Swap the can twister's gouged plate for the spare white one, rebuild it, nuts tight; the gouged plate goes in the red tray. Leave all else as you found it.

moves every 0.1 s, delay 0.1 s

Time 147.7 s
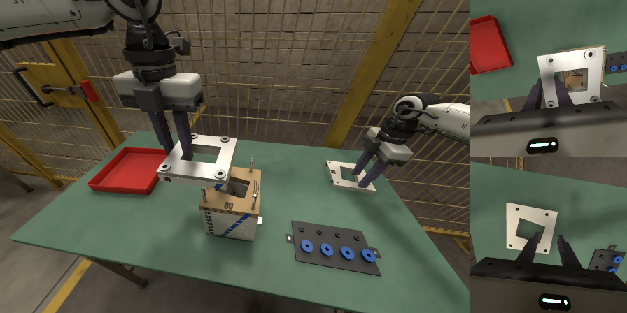C541 R609612340499600499480499402048e623541266 L467566317499600500599501483030e403509283 E501541

L469501505e479508489
L470503505e480509489
L473509504e481511490
L477516503e483512491
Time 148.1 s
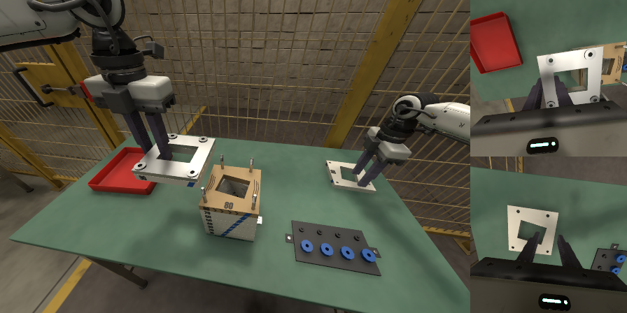C540 R610612340500600499479499402048e622541266 L455567319499600500599501483030e393512278 E501541

L483523502e486513494
L490526502e489514497
L494528501e492514499
L495529500e493513499
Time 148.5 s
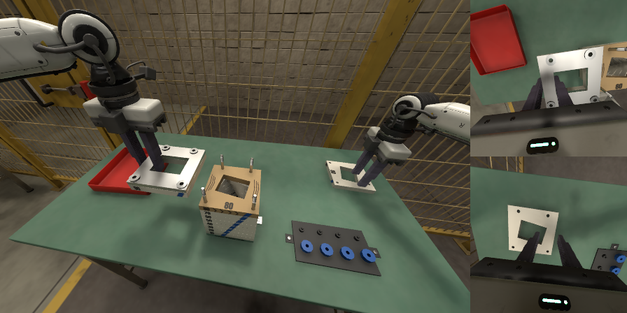C541 R610612340500600500479500402048e622541266 L447579321499600500599501483030e388518276 E501541

R500500500 L496529500e494512499
L496529500e494513499
L496529500e495512499
L496529500
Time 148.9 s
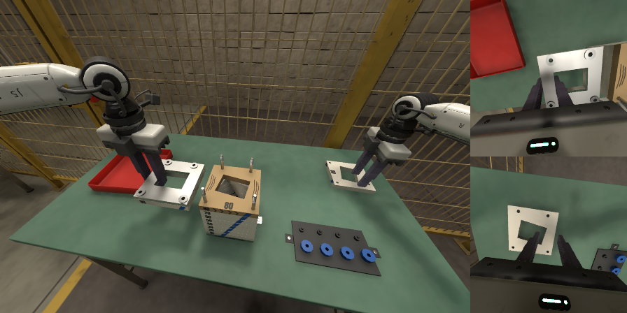C541 R610613340500600500479500402048e622541266 L445592321499600500599501483030e385524276 E501541

L495529501
L495529501
L496529500
L497528500
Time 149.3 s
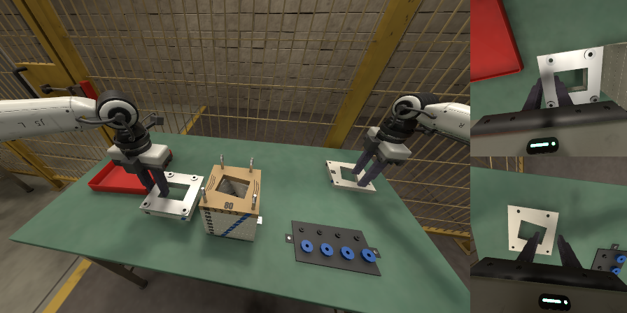C541 R610612340500600500479500402048e622541266 L443607321499600500599501483030e384529276 E501541

L497526500
L498523500
L500517500
L501511499e501501501
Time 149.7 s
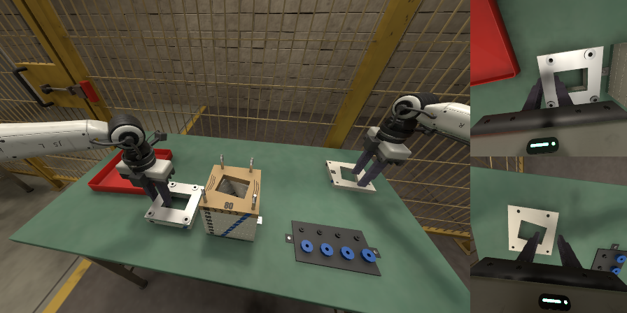C541 R610612340500600500479500402048e622541266 L441619321499600500599501483030e383535277 E501541

L500507499
L501505500
hold
L500501500
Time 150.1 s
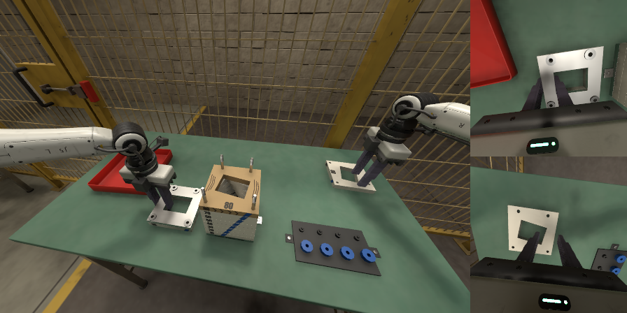C540 R610612340500600500479500402048e622541266 L441623322500600500599500483030e384536278 E501541

hold
hold
L500502499500500500516
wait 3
L500501500
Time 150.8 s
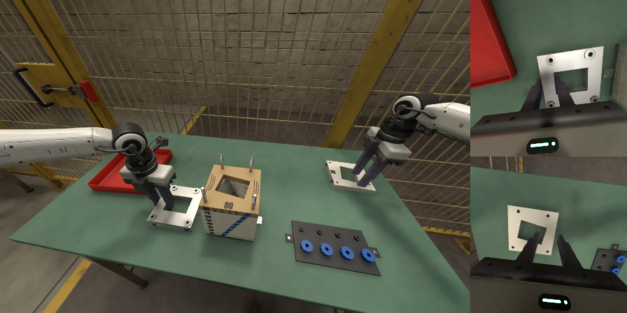C540 R610613340500600500479500402048e622541266 L441623321500600500599500483044e383536278 E501541

hold
L500494500
L500483500
L502469500500493500500
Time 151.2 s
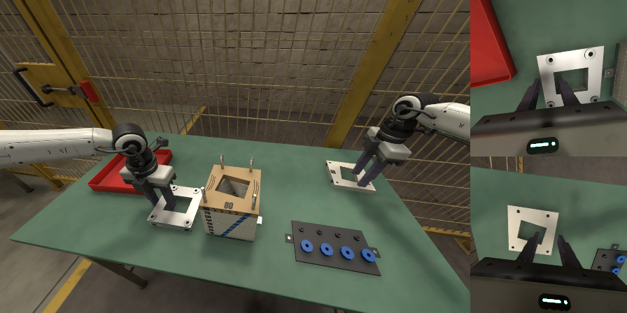C540 R610612340500600500479500402048e622541266 L441622321500600500599500483046e383536277 E501541

L506458499500480500503
L515451498500466500500
L527448496499454500500e516472508
L535447494499448500500e523467511
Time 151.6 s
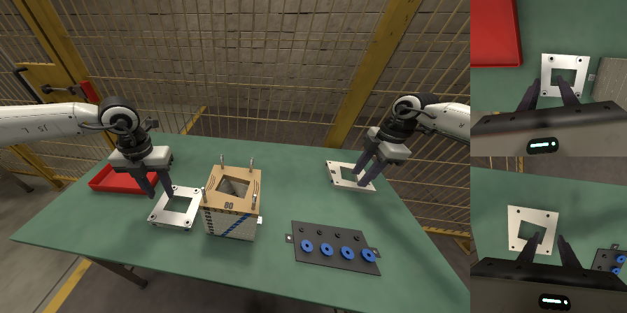C540 R610612340500600500479500402048e622541267 L445605321500600501599500512046e384529277 E501541

L537447494500446500503e526467510
L537448494500445500500e528466508
L538449493499445500500e532464506
L544457493499445500500e537466506
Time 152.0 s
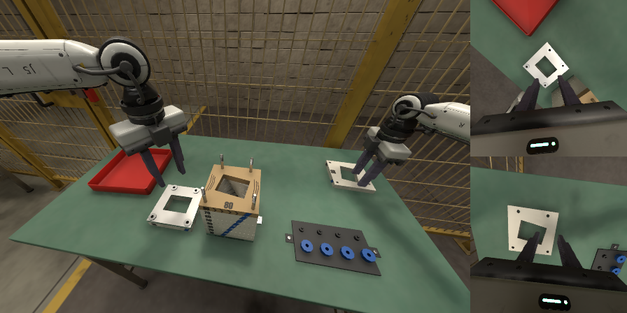C540 R610612340500600500479500402048e622541266 L460582318500600501561500580049e395514281 E501541

L552472492500444499500e543470507
L558486491500444500500e548473506
L562495490500445500500e554476505
L563499490501447499500
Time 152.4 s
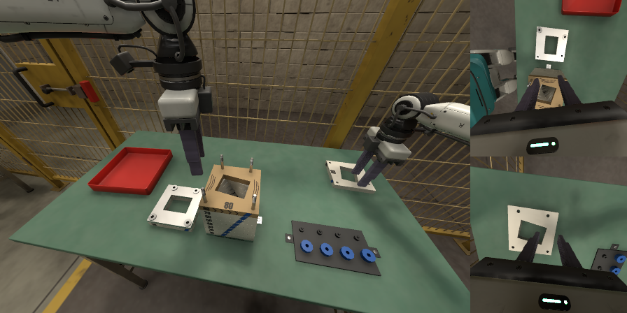C540 R610612340500600500479500402048e622541266 L482569314499600500481500598049e414501284 E501541

L561500490501448499500
L550507491500452499500
L533519495500457499500
L516529498501464499500e519498498
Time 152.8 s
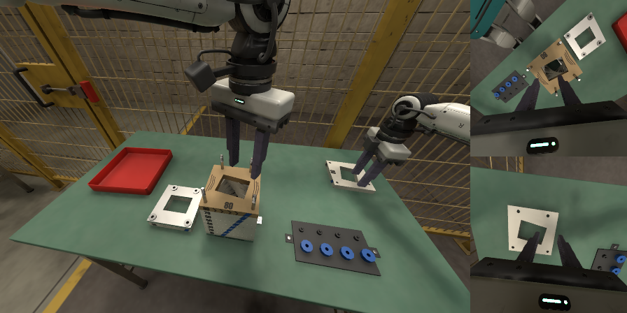C540 R610613340500600500479500402048e622541267 L507570310499600499418500557049e438494284 E501541

L505535500501473499500e511501500
L501534500500483499500
L500529500500492499500
L499519500501498500466
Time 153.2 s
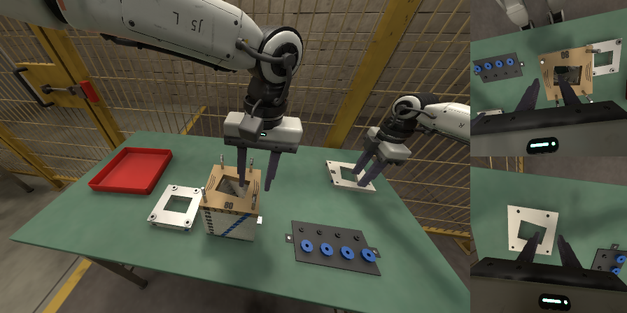C540 R610612340500600500479500402048e622541267 L512583309500600500402500519049e444495284 E501541

L499508500
hold
L500500500
hold
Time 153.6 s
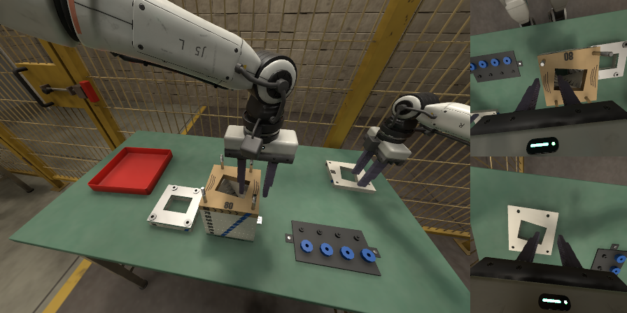C540 R610612340500600500479500402048e622541266 L512588309500600500401500517037e445496285 E501541

hold
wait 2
L500492500
L500483500
L500475500
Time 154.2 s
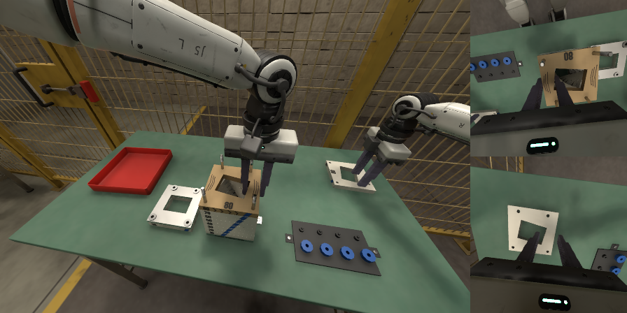C540 R610612340500600500479500402048e622541266 L512587309500600500401500517031e445496285 E501541

L500472500
L500471501
L500473500
L498472501
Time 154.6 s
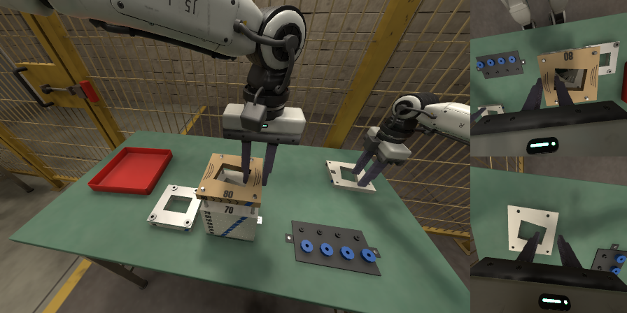C540 R610612340500600500479500402048e622541266 L512576309500600500401500517031e443492282 E501541

L494473503
L482482508
L468492515
L455499521499499500500e468502500
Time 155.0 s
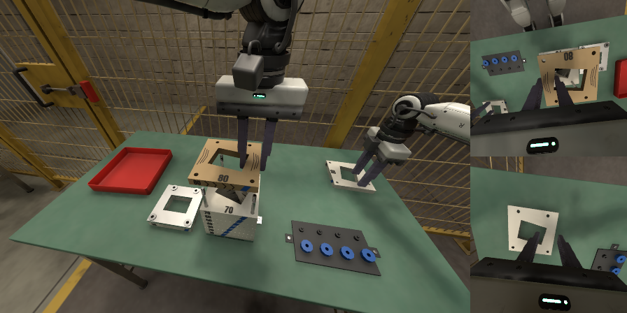C540 R610612340500600500479500402048e622541267 L508566311500600501401500517031e440490280 E501541

L448504524499498501500e464504499
L446505525500498501500e464507499
L446507525e465509499
L447513525500499501500e468512499
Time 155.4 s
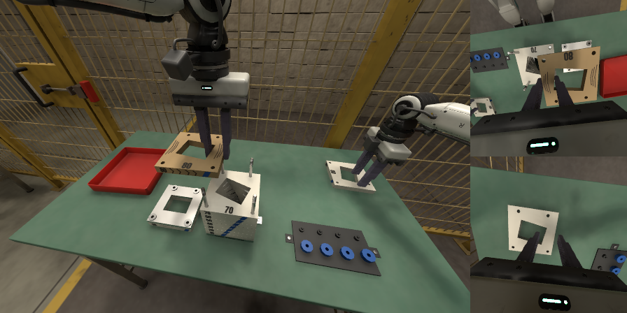C540 R610612340500600500479500402048e622541266 L490566320501600500401501515031e424492280 E501541

L449520524500498501500e471514500
L452526523e474516501
L453529522501499501500
L453531522501498501500e474525504
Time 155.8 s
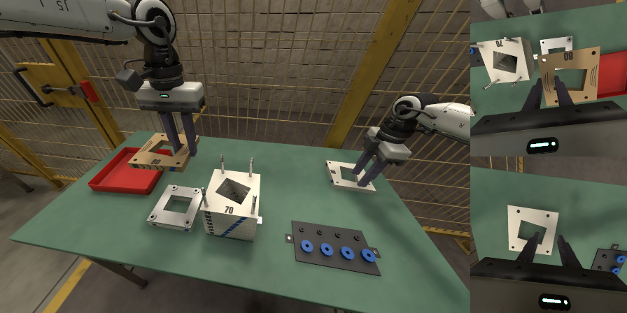C541 R610613340500600500479500402048e622541266 L465575332501600499401501513031e410499280 E501541

L454530522e476528505
L454530522500499501500
L454530522500499501500e481529503
L453531522500498501500
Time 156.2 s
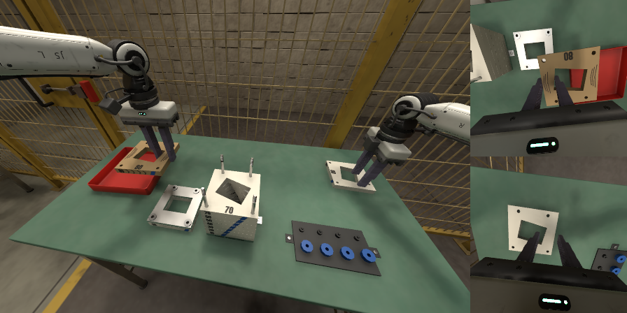C541 R610612340500600500479500402048e622541266 L444589342501600500401501511031e400510282 E501541

L453531522
L455529521501498501500
L458527520
L468521515
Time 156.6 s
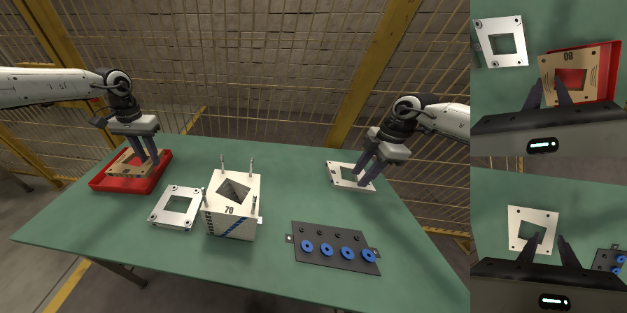C541 R610613340500600500479500402048e622541266 L424603351500600499400500509031e395522284 E501541

L480514510
L492506505
hold
hold
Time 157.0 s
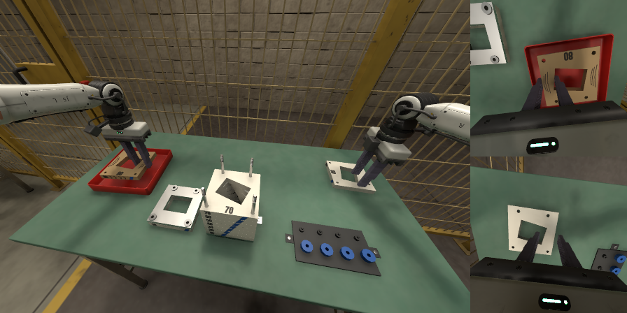C541 R610613340500600500479500402048e622541266 L414610356500600500400500509031e394527285 E501541

hold
hold
L497507498
L494516496500501500500
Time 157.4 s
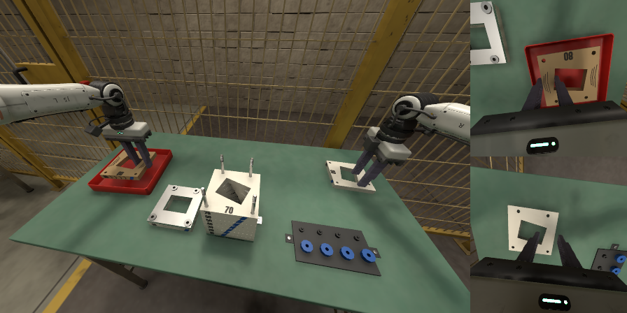C540 R610613340500600500479500402048e622541266 L414610356500600500400500509031e394527285 E501541

L495523497
L499523499
L500518500
L500512500e498509499
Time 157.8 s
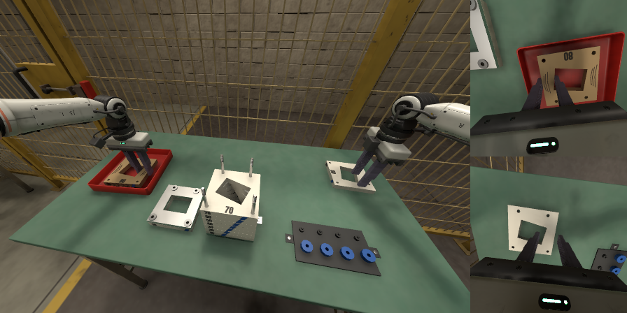C541 R610613340500600500479500402048e622541266 L413620355500600500400500510031e393531285 E501541

L500505500e498508500
hold
hold
hold
R498510499
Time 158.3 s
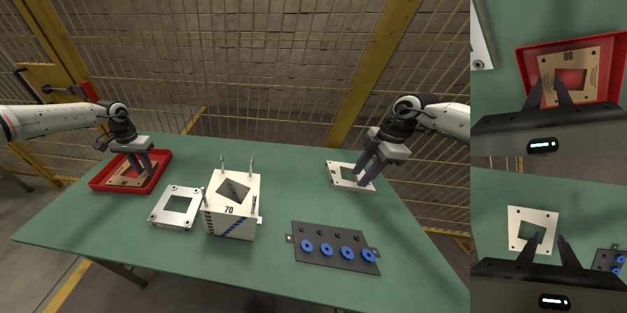C540 R610612340500600500479500402048e622541266 L413622355500600500400500510031e393534286 E501541

R496520498
R498525498
R500523500
R500514500
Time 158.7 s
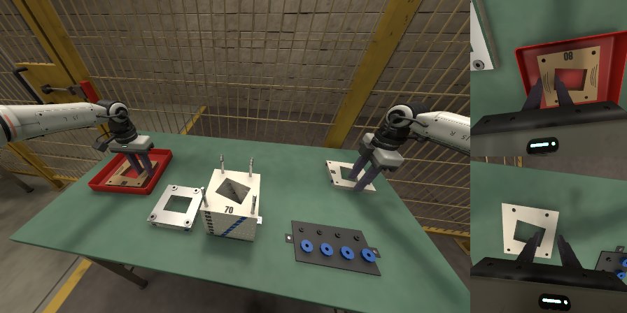C540 R609619340500600500479500402048e622544267 L413622355500600500400500510031e393534286 E501541

R500505500
hold
R500500500500500500467
L500501500
hold
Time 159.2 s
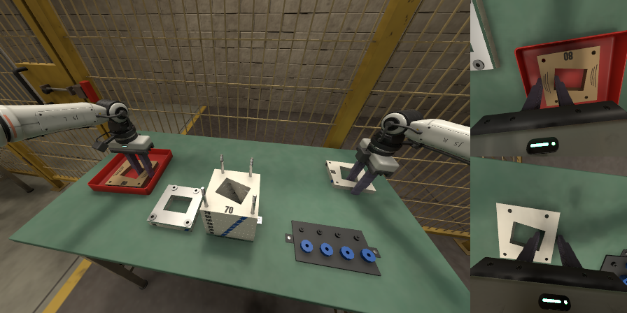C540 R609623340500600500479500402048e622545267 L413622355500600500400500509031e393534286 E501541

hold
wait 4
L500502500500500500511
hold
hold
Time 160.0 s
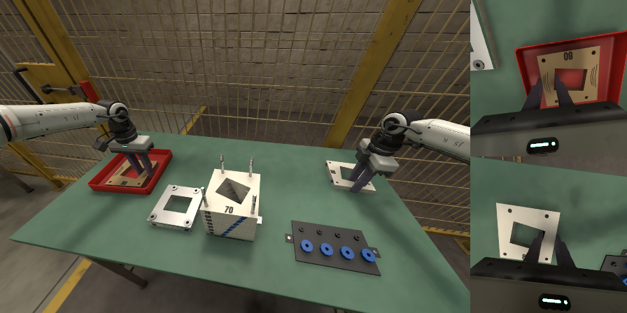C540 R609623340500600500479500402031e622545267 L413622355500600500400500510031e393534286 E501541

hold
hold
hold
R500495500 L500494500
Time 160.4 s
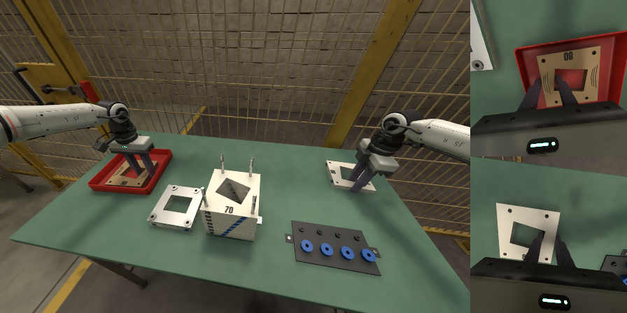C540 R609623340500600500479500402031e622545267 L413622355500600500400500510042e393534286 E501541

R499486500 L500485500
R492475499501496500500 L500475500500503500504
R480465494501489500500 L500470499500508500500
R469461490500483500500 L502472497500520500500
